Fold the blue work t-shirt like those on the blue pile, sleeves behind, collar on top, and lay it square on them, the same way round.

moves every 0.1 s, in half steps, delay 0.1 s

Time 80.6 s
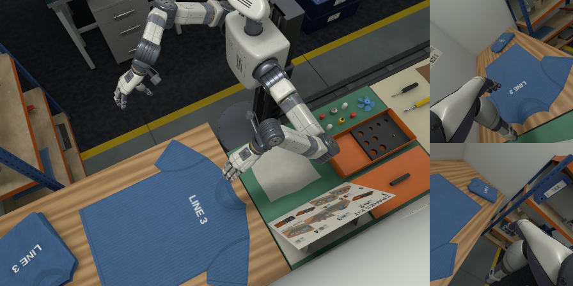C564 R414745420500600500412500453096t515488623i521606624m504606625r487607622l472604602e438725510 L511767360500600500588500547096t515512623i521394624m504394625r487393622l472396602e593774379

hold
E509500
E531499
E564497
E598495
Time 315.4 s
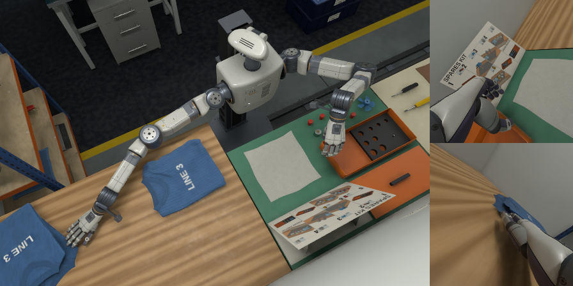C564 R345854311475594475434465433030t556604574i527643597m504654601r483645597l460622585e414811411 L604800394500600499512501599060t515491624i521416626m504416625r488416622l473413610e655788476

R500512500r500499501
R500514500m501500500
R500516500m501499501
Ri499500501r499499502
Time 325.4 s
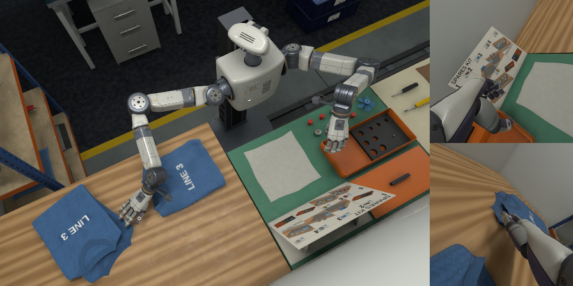C564 R404844334487598488431482430018t556604574i527643597m508630621r482645598l460622585e404784436 L604790395500600499512501599060t515491624i521416626m504416625r488416622l473413610e655780476

R500450500m497516489e500454500 L500450500e500452500
R500454500m497521485e500454500 L500454500e500454500
R500454500m497517487e500454500 L500454500e500454500
R500456500m499510491e500454500 L500458500e501456502
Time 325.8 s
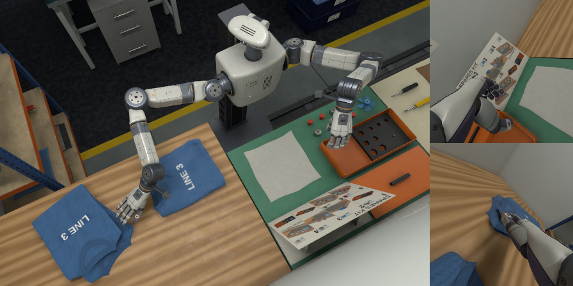C564 R404834334488599489431483430025t556604574i527643597m505644611r482645598l460622585e404775436 L604780394500600499512501599060t515491624i521416626m504416625r488416622l473413610e655770476

R500454500m499508492e500454500 L500456500e500456500
R500458500e500456500 L500458500e501458502
R500456500e500456500 L500456500e500456500
R500458500e500456500 L500458500e501456502
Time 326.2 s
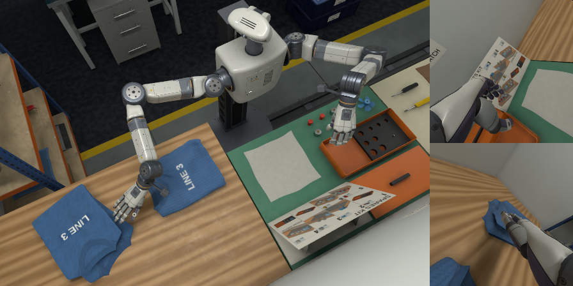C564 R404824334488599489431483430030t556604574i527643597m504653602r482645598l460622585e404764436 L604770394500600499512501599060t515491624i521416626m504416625r488416622l473413610e655759476

R500456500e500456500 L500456500e500456500
R500458500e500456500 L500458500e500458500
R500456500e500456500 L500456500e500456500
R500458500e500456500 L500458500e500458500
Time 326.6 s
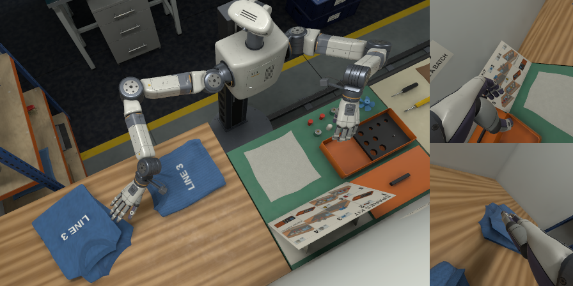C564 R404816334488599489431483430030t556604574i527643597m504654602r482645598l460622585e404757436 L604762394500600499512501599060t515491624i521416626m504416625r488416622l473413610e655752476

R500458500e500458500 L500458500e500458500
R500458500e500458500 L500460500e500458500
R500458500e500458500 L500458500e500458500
R500460500e500458500 L500458500e500458500
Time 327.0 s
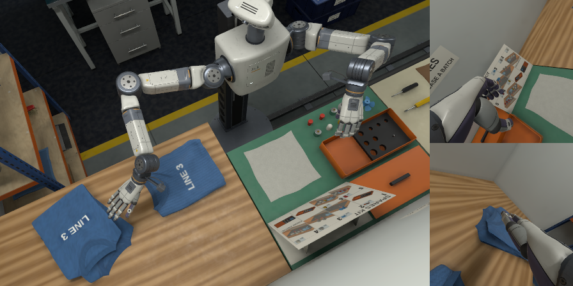C564 R404808334488599489431483430030t556604574i527643597m504654602r482645598l460622585e404748436 L604754394500600499512501599060t515491624i521416626m504416625r488416622l473413610e655744476

R500460500e500460500 L500460500e500460500
R500462500e500460500 L500462500e501460502
R500464500e499458498 L500464500e501462502
R500472500e500460497 L500472500e504466502
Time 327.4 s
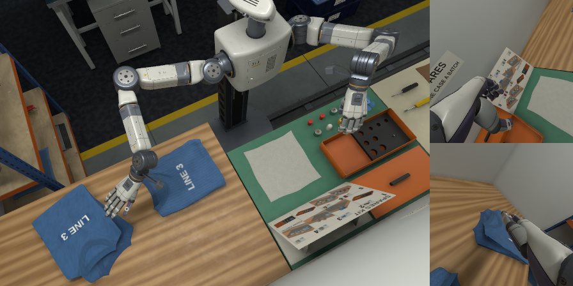C564 R404799334488599489431483430030t556604574i527643597m504654602r482645598l460622585e404738436 L604745394500600499512501599060t515491624i521416626m504416625r488416622l473413610e655734476

R500480500e500472497 L500482500e503478500
Le501490502
hold
hold
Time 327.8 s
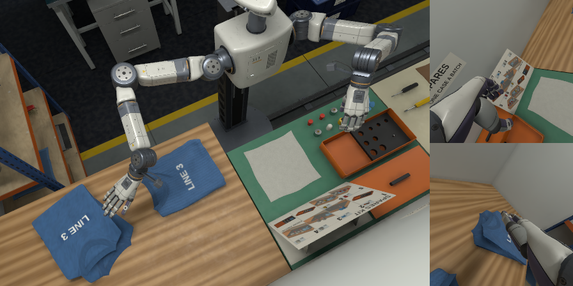C564 R404797335488599489431483430030t556604574i527643597m504654602r482645598l460622585e404734436 L604743395500600499512501599060t515491624i521416626m504416625r488416622l473413610e655731476

hold
hold
Rt500500501
Rt512491506i499495506m500497503
Rt523465523i497486514m500487512r501494506l501499502
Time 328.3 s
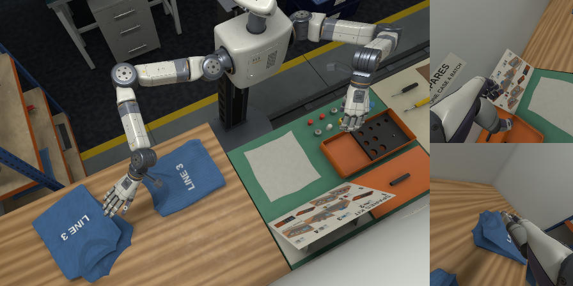C564 R404796334488599489431483430030t557603575i527643598m504653602r482645598l460622585e404735436 L604743395500600499512501599060t515491624i521416626m504416625r488416622l473413610e655731476

Rt511435539i496472522m500473518r503481516l504494508
R500500500t474415543i496471519m500466516r504476517l508487514
Rt445421527m500471511r503478513l509486513
Rt449449509i499489505m500482505r502484507l506492507
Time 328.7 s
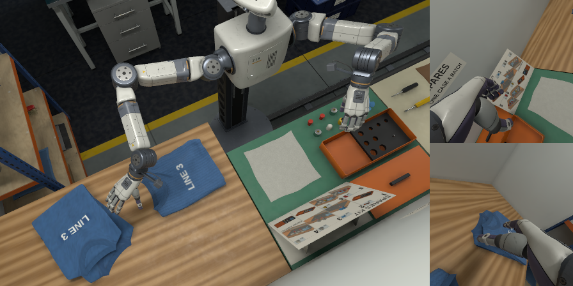C564 R404797334488599489431483430076t558525621i522613621m504620622r486623615l467613596e404735436 L604743394500600499512501599060t515491624i521416626m504416625r488416622l473413610e655731476

Rt473475498m500490502r501487505l503496503
Rt489490497l502496502
R505502504500496500500t495496498
R519512518502484499500l501499501
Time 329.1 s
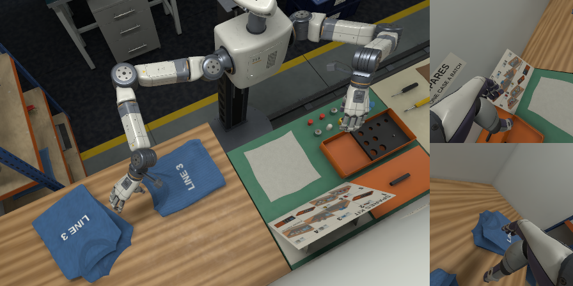C564 R404797334488599489431483430096t518489623i521606624m504606625r487607621l471605602e404735436 L604743394500600499512501599060t515491624i521416626m504416625r488416622l473413610e655731476

R534522532504472499500t498499500l501498501
R541528542506466498500l501498501
R544530542505462496500l500501500
R544530542505462496500
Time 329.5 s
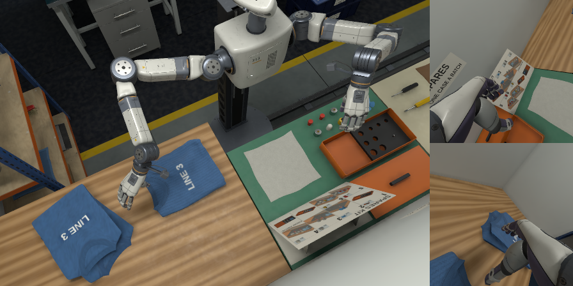C564 R411801341490599489445486418096t515487623i521606624m504606625r487607621l472603603e403732441 L604743395500600499512501599060t515491624i521416626m504416625r488416622l473413610e655731476

R545530541503464498500
R545530541504464499500
R544530542506464498500
R543530541506464498500
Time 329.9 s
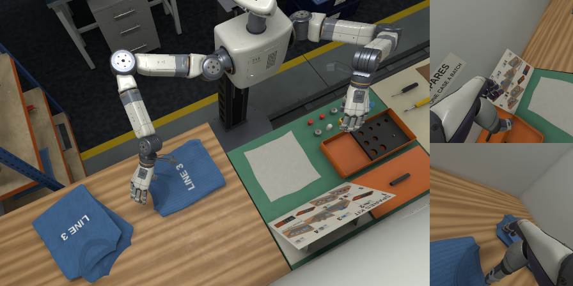C564 R420807349494599490468489406096t515487623i521606624m504606625r487607621l472605602e403728447 L604743394500600499512501599060t515491624i521416626m504416625r488416622l473413610e655731476

R543530541505464496500
R544530539505464496500
R544530542505464496500
R544530542505464496500
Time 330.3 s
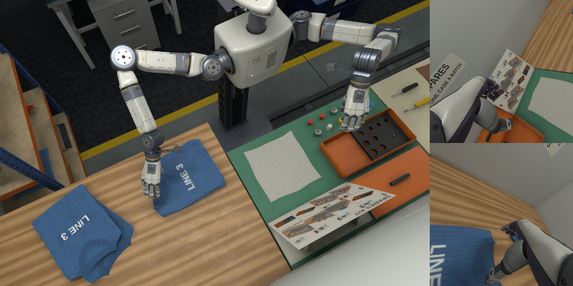C564 R429813357498600493492492401096t515487623i521606624m504606625r487607621l472605602e404725451 L604743394500600499512501599060t515491624i521416626m504416625r488416622l473413610e655731476

R543530541504464499500
R538528534504466499500
R535530531504470499500
R533530528504472499500
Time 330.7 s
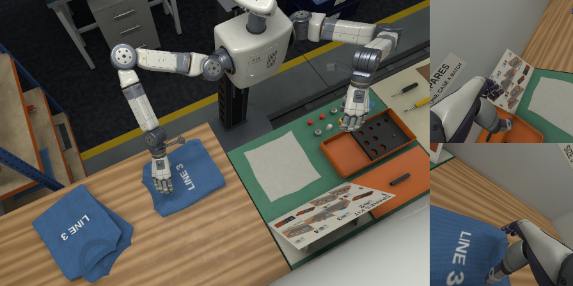C564 R437819365500600495516495401096t515487623i521606624m504606625r487607621l472605602e405722450 L604743395500600499512501599060t515491624i521416626m504416625r488416622l473413610e655731476

R533530528504474502500
R531530529504474502500
R534528529503472500500
R533530531504472499500
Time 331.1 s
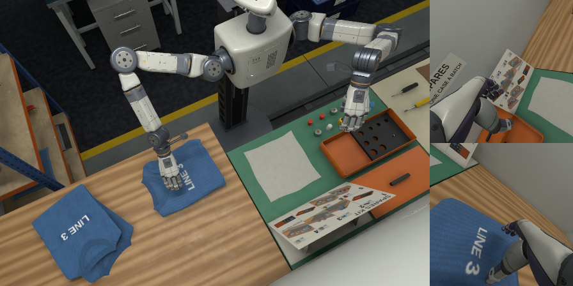C564 R444825371500600498534498406096t515487623i521606624m504606625r487607621l472605602e406721447 L604743394500600499512501599060t515491624i521416626m504416625r488416622l473413610e655731476

R529530526504474499500
R519534516503484500500
R509538506
R503542500
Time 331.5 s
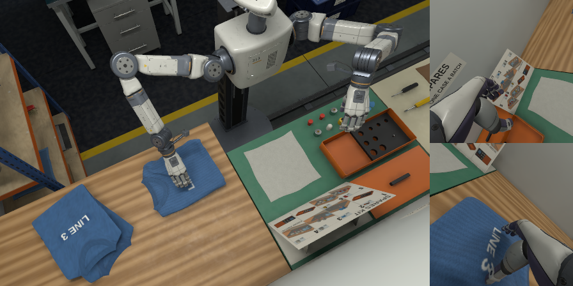C564 R449831375500600500548500412096t515487623i521606624m504606625r487607621l472605602e406722442 L604743394500600499512501599060t515491624i521416626m504416625r488416622l473413610e655731476

R501538502
R501528502
R500518500
R500512500
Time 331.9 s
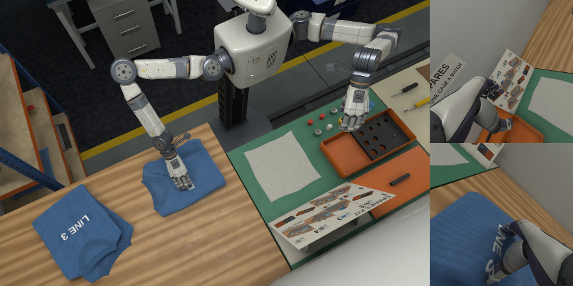C564 R449838375500600500548500412096t515487623i521606624m504606625r487607621l472605602e403731443 L604743394500600499512501599060t515491624i521416626m504416625r488416622l473413610e655731476

R500512500
R500512500t500501500
R500512500
hold
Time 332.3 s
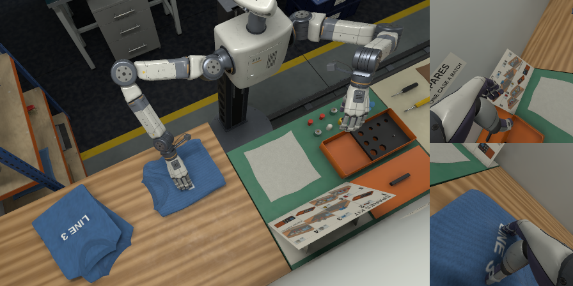C564 R449840375500600500548500412096t515487623i521606624m504606625r487607621l472605602e403733442 L604743395500600499512501599060t515491624i521416626m504416625r488416622l473413610e655731476

hold
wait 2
Rt501502501
hold
R499506498t501503501
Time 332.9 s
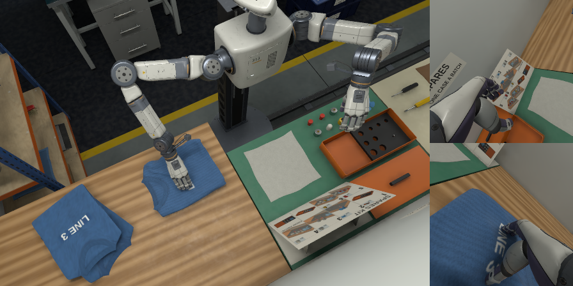C564 R449841375500600500548500412096t515487623i521606624m504606625r487607621l472605602e403734442 L604743395500600499512501599060t515491624i521416626m504416625r488416622l473413610e655731476

Rm500501500
R504506492500498500500
R508506484500496500500
R512506479500494500500t501504501
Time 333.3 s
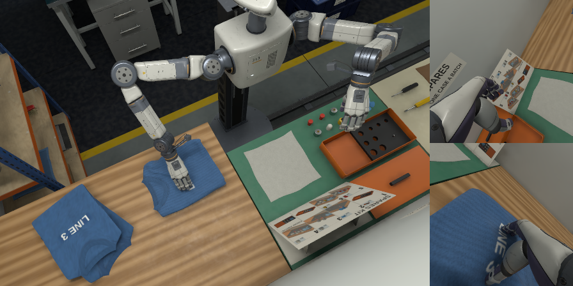C564 R450841375499600500548501412096t515486622i521606624m504606625r487607621l472605602e403734441 L604743395500600499512501599060t515491624i521416626m504416625r488416622l473413610e655731476

R513504478499494498500t501506501i499500500
R513504478499494498500t501507502
R512504476499492498500t500507502
R514504472500490500500t500507502
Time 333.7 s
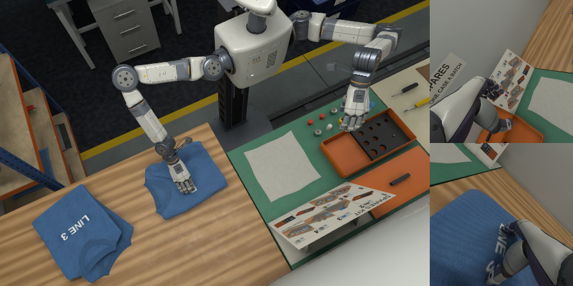C564 R452841371500600500552501414096t516486622i521606624m504606625r487607621l472605602e404734436 L604743395500600499512501599060t515491624i521416626m504416625r488416622l473413610e655731476

R519504466500490500500
R523504463499488498500t499506501
R521504462499488498500
R518504464499488498500i501500500
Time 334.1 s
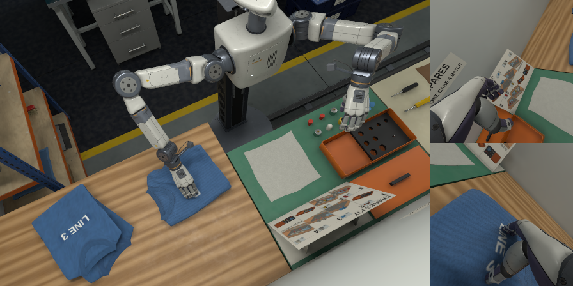C564 R456841365499600501558501418096t516489623i521606624m504606625r487607621l472605602e408732428 L604743395500600499512501599060t515491624i521416626m504416625r488416622l473413610e655731476

R518504464499488498500
R518504464499488498500
R520504463499488498500
R515506474t499502500
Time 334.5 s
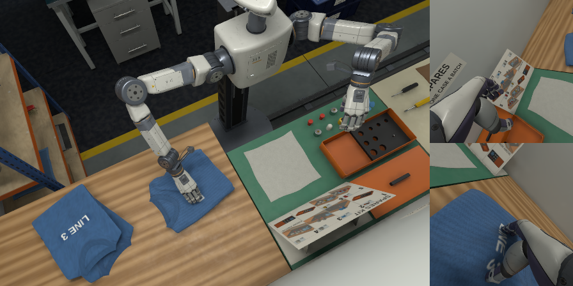C564 R459841359499600501564501423096t516490623i521605624m504606625r487607621l472605602e414728417 L604743395500600499512501599060t515491624i521416626m504416625r488416622l473413610e655731476

R509506486
hold
Rt499503501
Ri500501500
